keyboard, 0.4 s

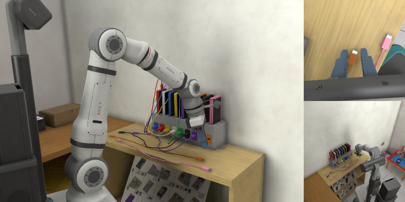R 188 459 1149, 26 96 -5, -22 1 -98, 22. Camera 532, -1 24 97, 100 4 0

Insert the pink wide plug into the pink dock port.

> a7 f11 s44 e17
